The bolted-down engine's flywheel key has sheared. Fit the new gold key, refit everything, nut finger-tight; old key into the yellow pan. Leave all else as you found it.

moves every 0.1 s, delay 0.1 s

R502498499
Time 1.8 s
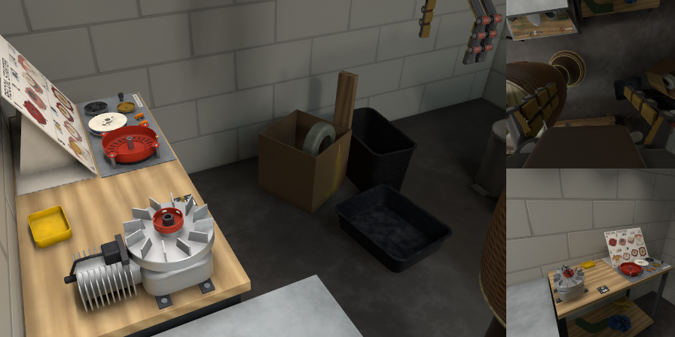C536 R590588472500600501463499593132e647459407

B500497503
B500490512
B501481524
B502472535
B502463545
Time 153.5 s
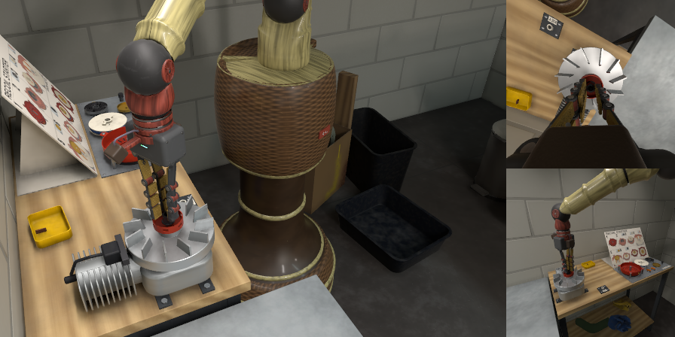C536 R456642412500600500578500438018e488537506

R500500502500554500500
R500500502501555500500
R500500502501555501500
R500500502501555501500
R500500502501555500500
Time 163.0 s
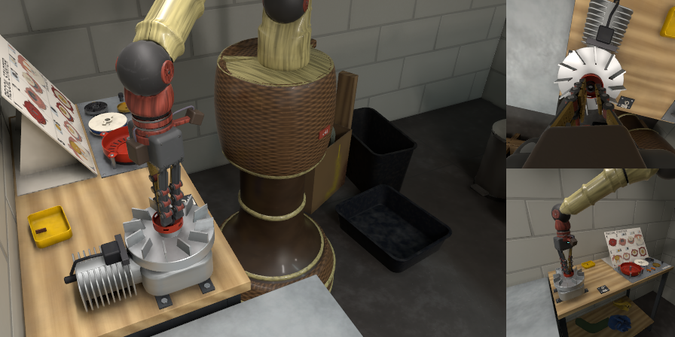C536 R456643413500600500438500578018e488537507

R500498502500553501500
R499498502500554501500
R499498502501554500500
R499498502501553500500
R499498502501553501500
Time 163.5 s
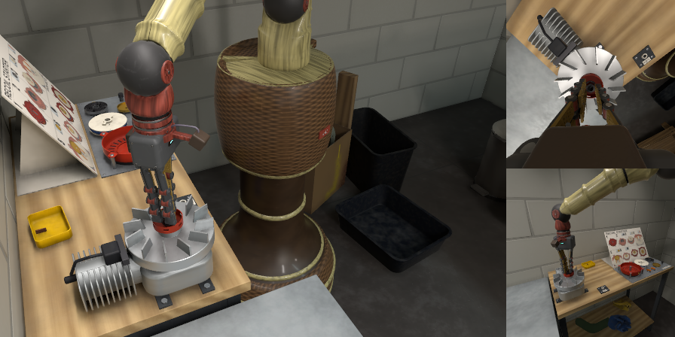C536 R456643412501600499533500594018e488537507

R500498502501554501500
R500498502501554501500
R500498502501553501500
R500498502500553500500
R500498502500550500500
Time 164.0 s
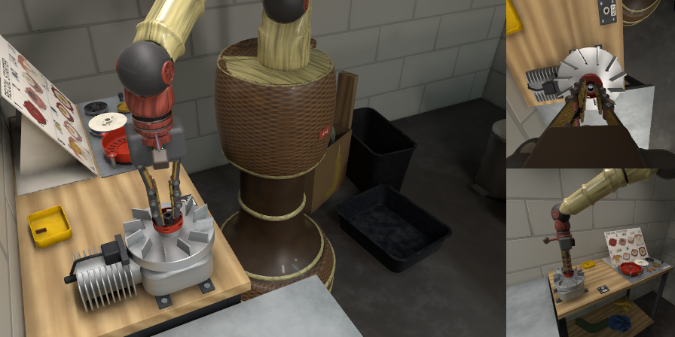C536 R456643412500600500597500523018e488537506

R500498502501531501500
R500498502501511500500
R500498502500502500500
hold
hold
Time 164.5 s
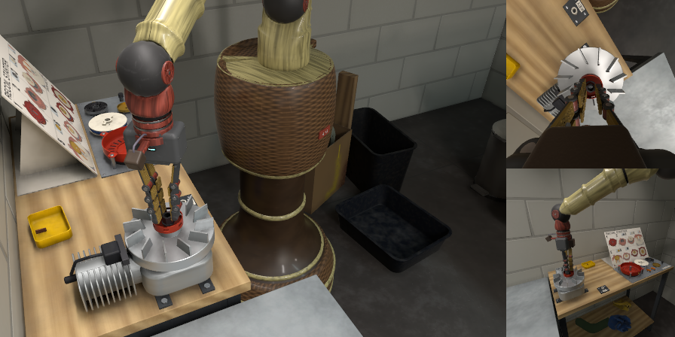C536 R456643412500600500599500485018e488537506

R500498502500500500510
R500498502500500500508
hold
hold
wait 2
R500498501500496500500
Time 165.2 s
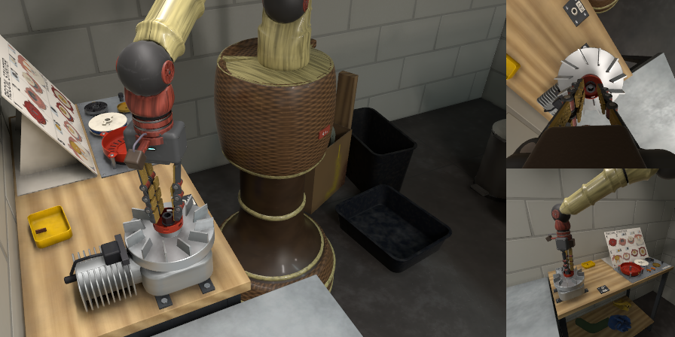C536 R456643413500600500599500485026e488537506

R500497502500477500500
R500496502500458500500
R500496502499449500500
R500497502499447499500
R500498502500446499500
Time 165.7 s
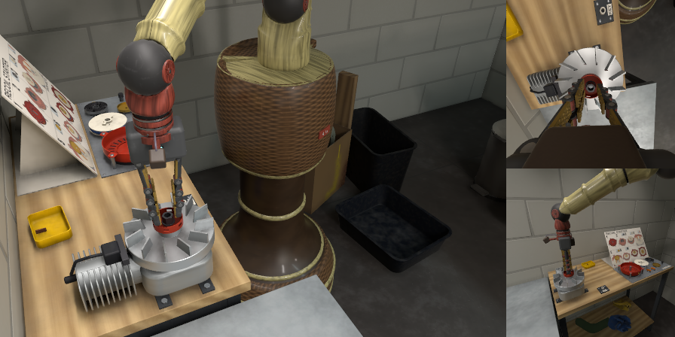C536 R456642413500600500593500536026e488536507

R499498501500446500500
R500498501500446500500
R500498502500447500500
R500498502500447499500
R500498502500447499500
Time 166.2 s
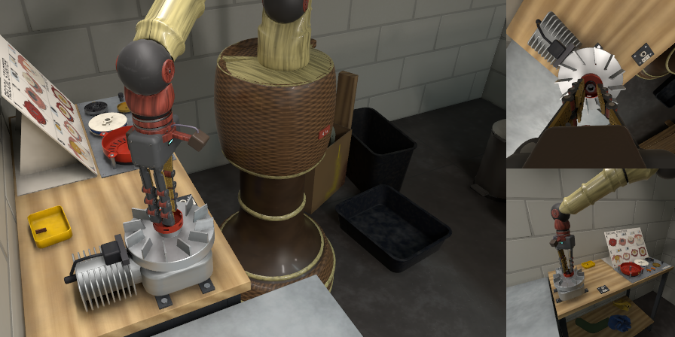C536 R456642413500600500519500598026e488536506

R500498502499447500500
R500498502499446500500
R500498502500446500500
R500498501500447499500
R500499501500447499500
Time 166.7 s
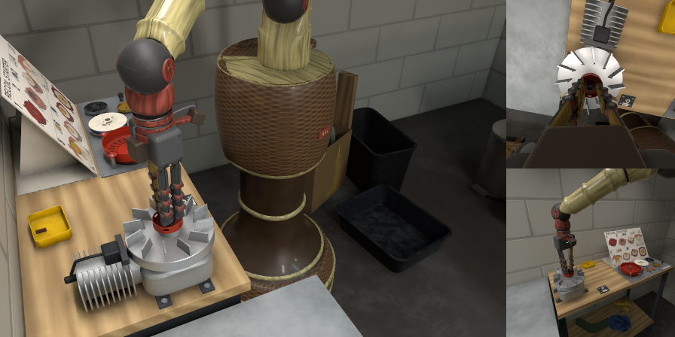C536 R456642413500600500427500568026e488536507

R499498502500446500500
R500498502499446500500
R501498502499447500500
R500498502500447500500
R500498501500446500500
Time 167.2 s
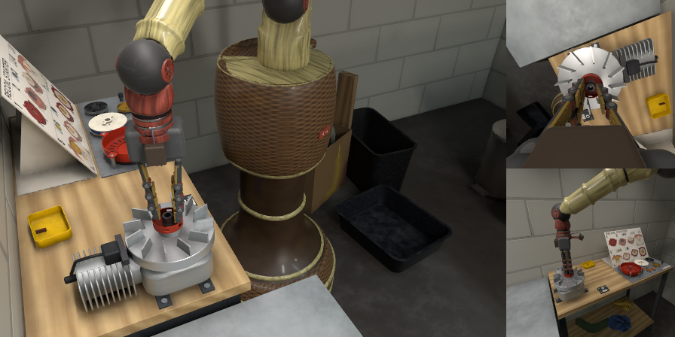C536 R456642413500600500403500475026e488536507

R500498501500446499500
R500498502500447499500
R499498502499447500500
R500498502499447500500
R500499502500447500500
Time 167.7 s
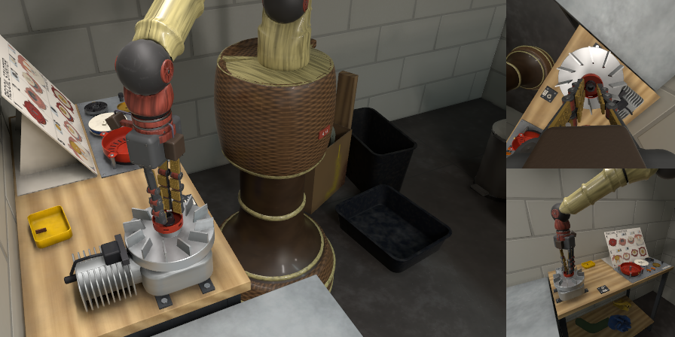C536 R456642413500600500470500405026e488536506

R500499501500450500500
R500499501500469500500
R500498501499489500500
R500498502
Re498510497
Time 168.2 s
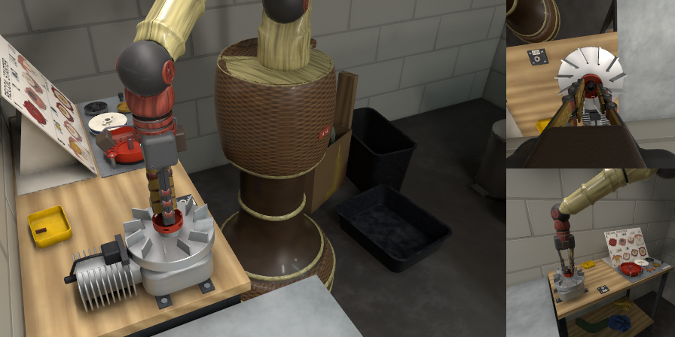C536 R456642412500600500536500407026e488536506

hold
hold
R500498501500500500483
R500499502
hold
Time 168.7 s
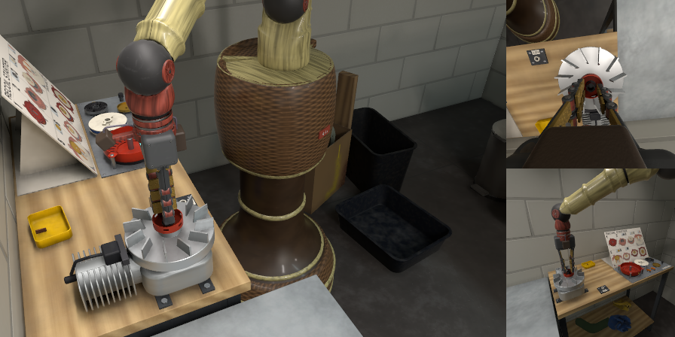C536 R456642412500600500536500407026e488537507

hold
hold
hold
hold
hold
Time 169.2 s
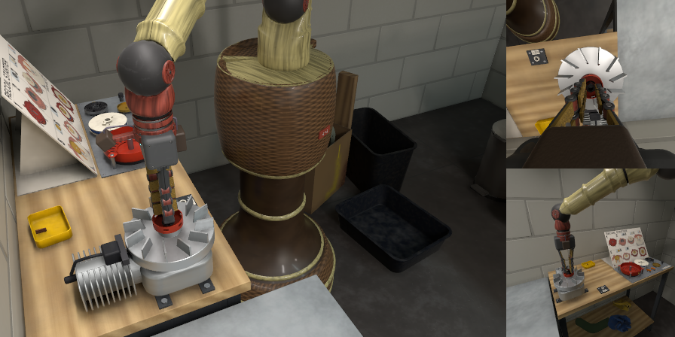C536 R456642412500600500536500407019e488537507

hold
hold
R500498502500504500500
R500498502500522500500
R500498502500542500500
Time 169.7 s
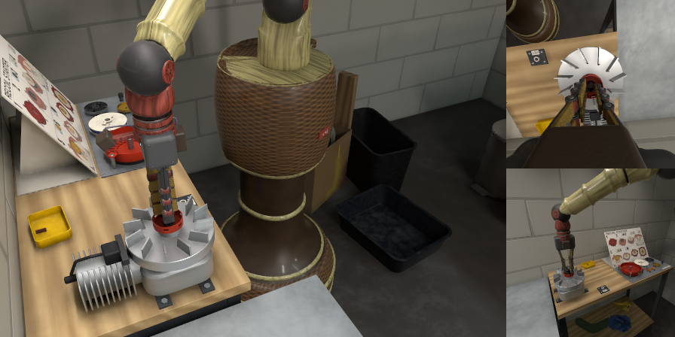C536 R456642412500600500534500406018e488537507

R500498502500552500500
R500498502500553500500
R500498502501553500500
R500498502501554500500
R500498502500554500500
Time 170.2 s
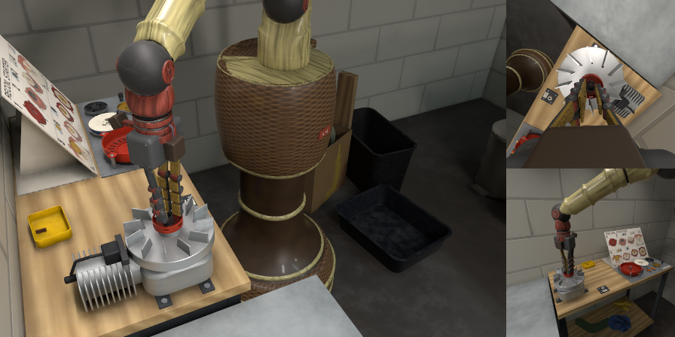C536 R456643413500600500447500415018e488537507

R500498501500553500500
R500498501501553500500
R500498501500554500500
R500498501500554501500
R500498501500553500500
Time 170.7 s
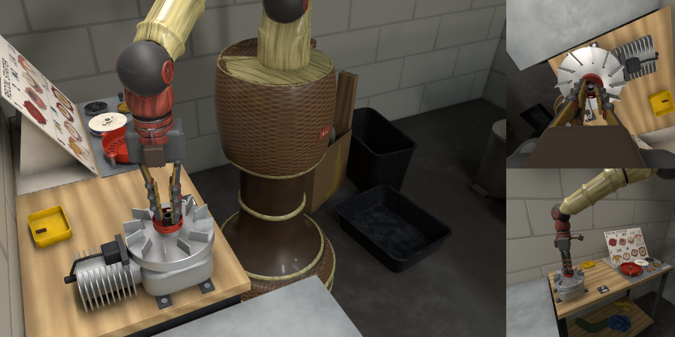C536 R456643413500600500400500499018e488537506

R499498501500553500500
R499498502500554501500
R499498502500554501500
R499498502500553501500
R499498502501553501500
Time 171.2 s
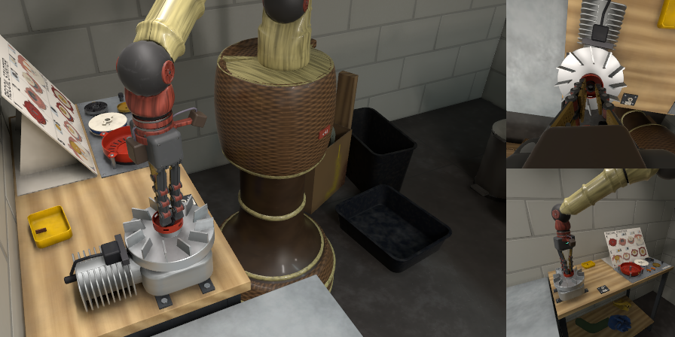C536 R456643413500600500446501584018e488537507

R499498502501554501500
R499498502501554501500
R499498502500553501500
R499498502500553501500
R499498502501554500500
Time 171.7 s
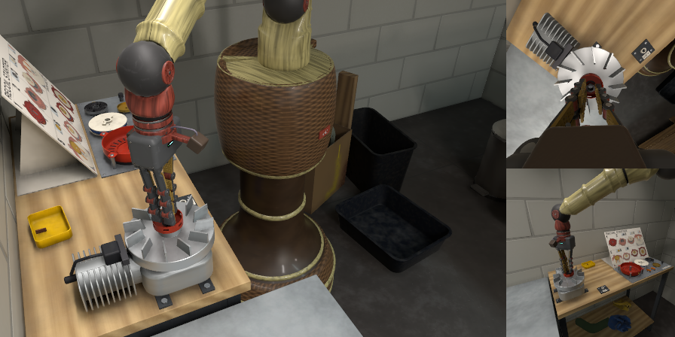C536 R456643412500600500542500591018e488537507

R499498502501554500500
R499498502501553501500
R500498502501553501500
R500498502500550501500
R500498502500531501500
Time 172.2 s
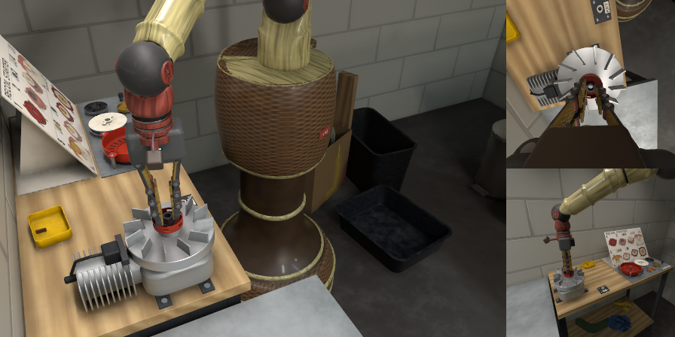C536 R456643412500600500599500513018e488537506

R500498502501511500500
Re499509497
hold
hold
R500498502500500500522
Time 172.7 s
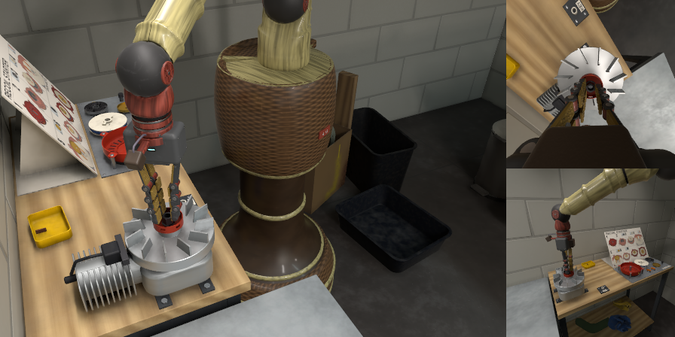C536 R456643412500600500599500485018e488537506

hold
hold
hold
R500498502
hold
hold
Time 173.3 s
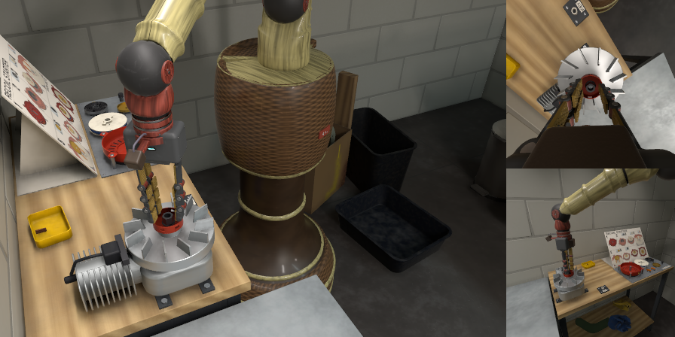C536 R456642413500600500599500485039e488537506

hold
R500498502500496500500
R499495502500478500500
R499492501500458500500
R499492501499448500500
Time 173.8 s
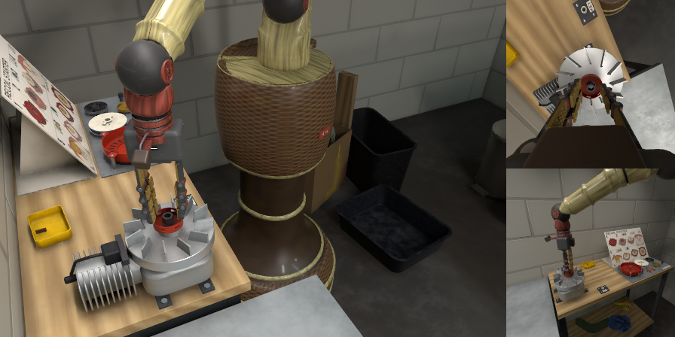C536 R456642413500600500600500507040e488537506

R500495501499446500500
R500498501500447499500
R500499501500447499500
R500499500500447500500
R500497500499446500500
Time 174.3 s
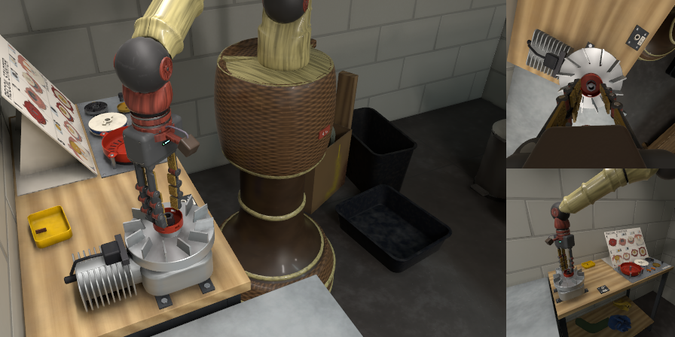C536 R456641412500600500547500588040e488537506

R501497501500446500500
R501497502500447500500
R502498501500447499500
R502498501500447499500
R502499502499447500500
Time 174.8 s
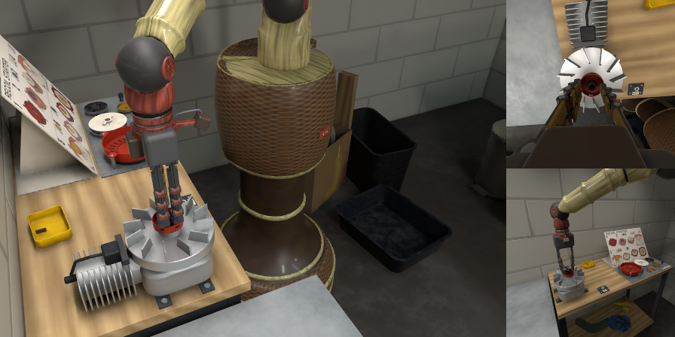C536 R457641412500600500451500587040e489537506

R502499503499446500500
R502498504500446500500
R501497504500447499500
R501498504500447499500
R500498504500447500500
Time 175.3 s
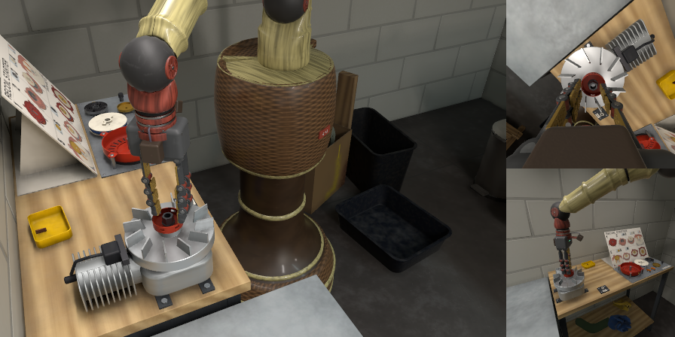C536 R457641413500600500400500505040e489536507

R500499504500447500500
R499498505499447500500
R498498505499446499500
R498498504500446500500
R497498503500447500500
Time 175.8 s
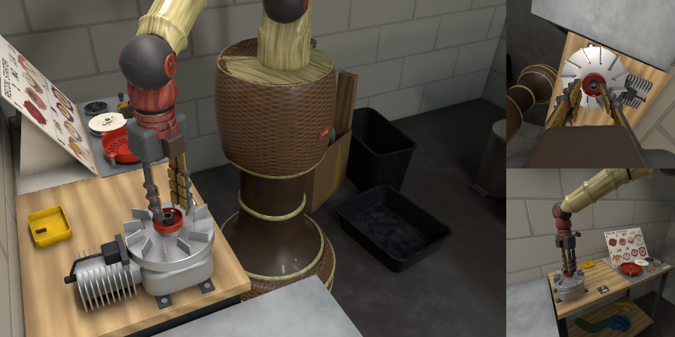C536 R457641414500600500443500418040e489535508

R497498503500447500500
R496498503499447499500
R497499502499450499500
R498500502500469500500
R499502502500489501500
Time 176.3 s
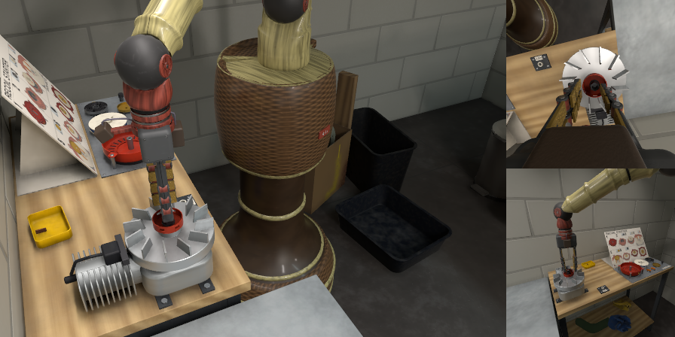C536 R455641415500600500533500405040e488535508

R500503501
R500504501
R500502502
Re498510497
hold
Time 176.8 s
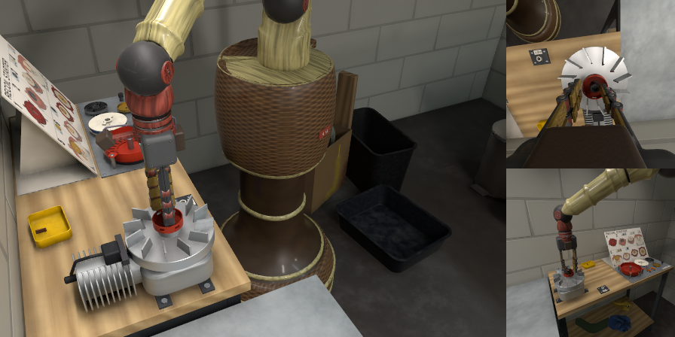C536 R455643415500600500536500407040e488536508

hold
R500498501500500500493
hold
hold
hold
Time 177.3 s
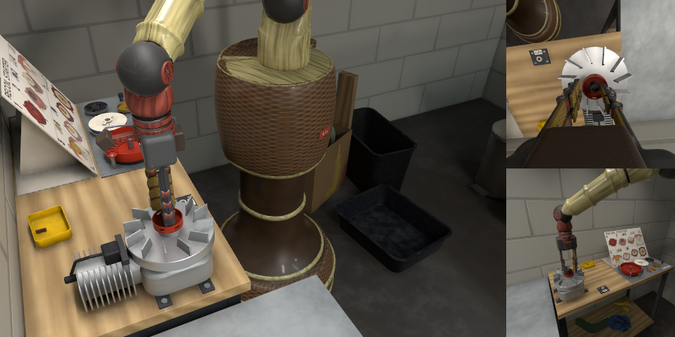C536 R455644415500600500536500407040e488537508

hold
hold
R500498502499504500500
R502498503499522500500
R503498503500542500507
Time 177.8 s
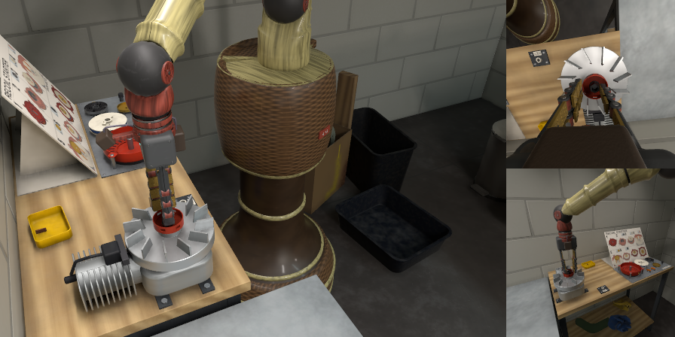C536 R455644415500600500530500405036e488536508

R504498502501552500500
R504498501500554500500
R504498501500553500500
R504498500500553500500
R503498499500554500500
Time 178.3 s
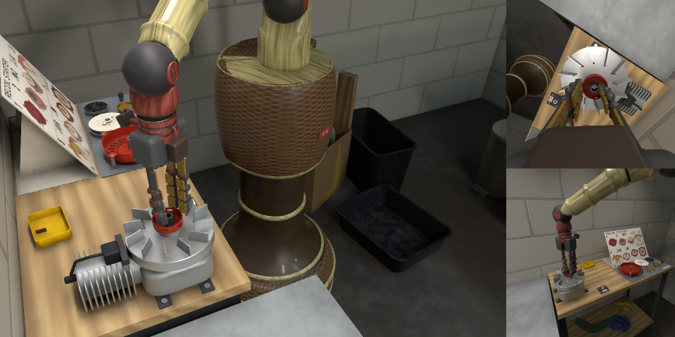C536 R457644414500600500439500421036e489536508

R502498499500554500500
R502498498499553500500
R501498498499553500500
R500498497500554500500
R499498497500554500500
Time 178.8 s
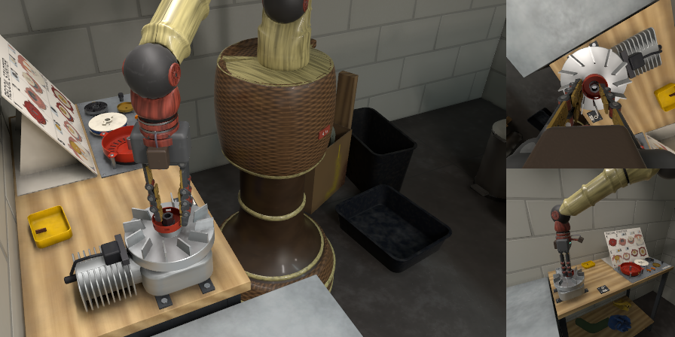C536 R458644412500600500400500509036e489537507

R498498497500554501500
R497498498500553501500
R497498499500553501500
R496498499499554501500
R495498500499554501500
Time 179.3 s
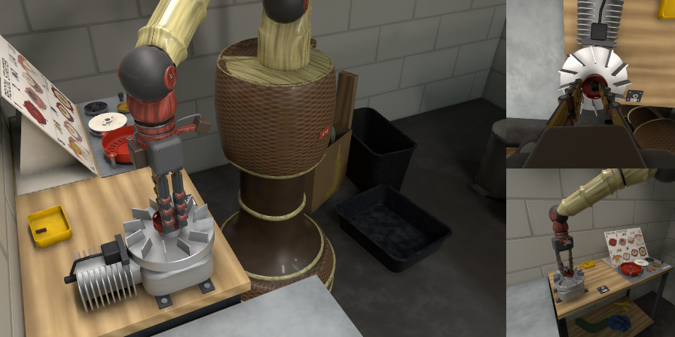C536 R457644411500600500455500589036e489539505

R495498501500553501500
R495498502500553501500
R495498503500553501500
R496498503500554501500
R496498504501554500500
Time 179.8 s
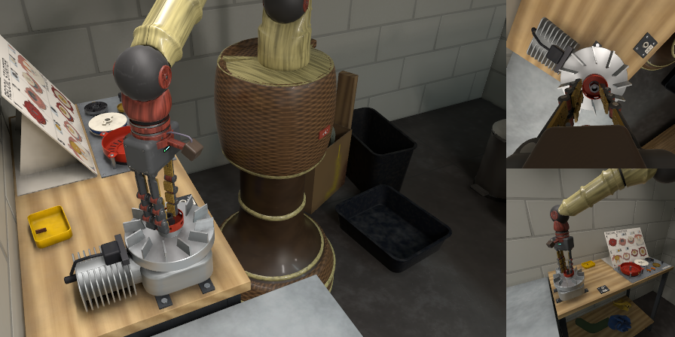C536 R455644411500600499551500586036e488539505

R497498505501553500500
R497498506500553501500
R498498506501553501500
R499498506501550501500
R499498505501531500500
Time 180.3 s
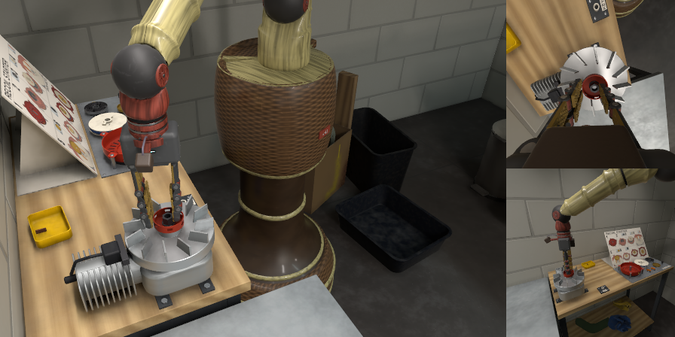C536 R454644412500600500600500503036e487538506

R499498503500511500500
hold
hold
R499498503500500500510
R499498503500500500505
hold
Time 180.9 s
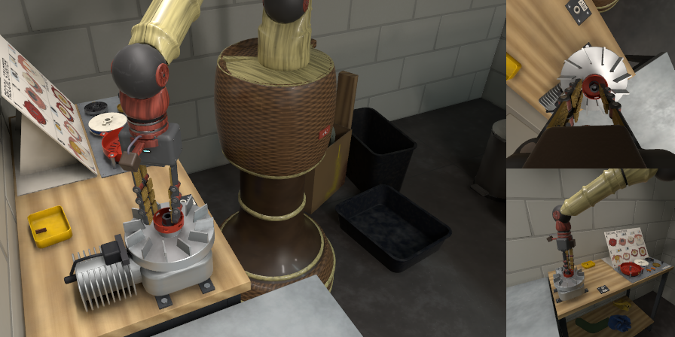C536 R454644413500600500599500484036e487538506

hold
R501497501
R501495501
R501492501500496500500
R500491500500477500500
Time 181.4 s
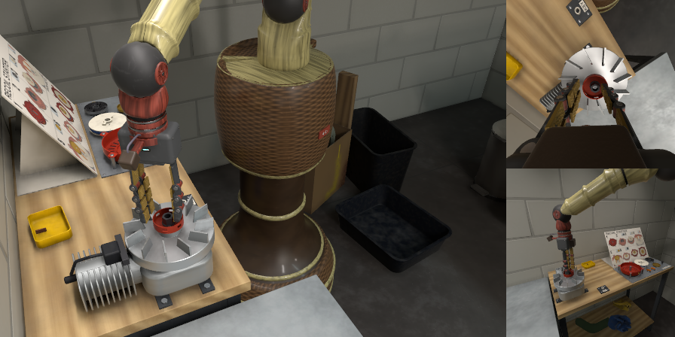C536 R454643413500600500599500485045e487537506

R500491498500457500500
R501495497500448500500
R502498497500447499500
R503499499500447499500
R503498499499447499500
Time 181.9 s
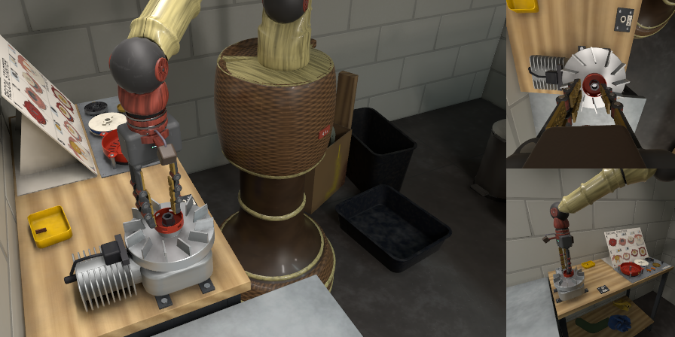C536 R454641411500600500578500563041e487538506

R503497500499446500500
R504498501499446500500
R504498501500447500500
R504499501500447500500
R504499502500447499500
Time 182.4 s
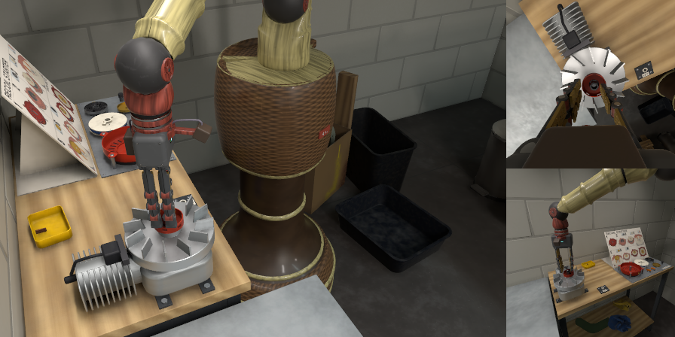C536 R456641410500600500489500599041e488538505

R503498504500447499500
R503498505500447500500
R503498505499446500500
R502498505500446499500
R501497506500447499500
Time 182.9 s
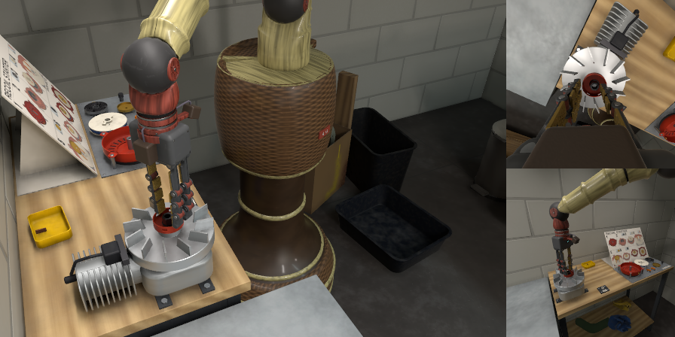C536 R458641412500600500410500543041e489536506

R500498506500447500500
R499498506499447500500
R499498506500447500500
R498498505500446500500
R497498504500446499500
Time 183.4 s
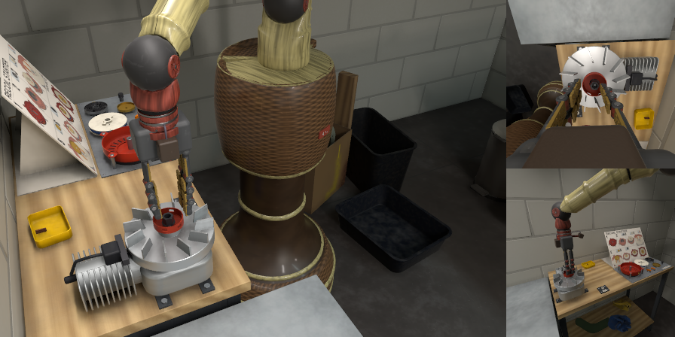C536 R458641414500600500415500447041e489535508

R496498504500447499500
R496498503499447500500
R497498503499447500500
R497498502500447500500
R496498501500450500500
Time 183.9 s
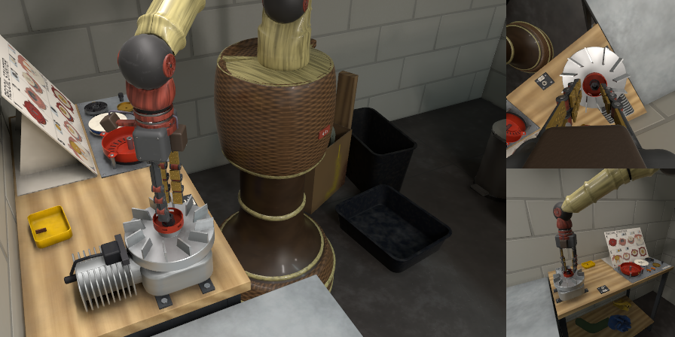C536 R456641415500600500499500400041e489534508

R497501501499469499500
R499503501499489499500
R500504502500498500500
R500504502
hold
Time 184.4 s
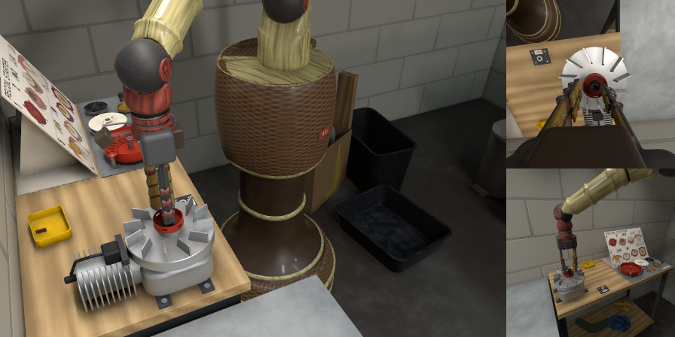C536 R455643415500600500537500407041e488535508

R500500502
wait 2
R500498501500500500492
hold
Re500509499
hold
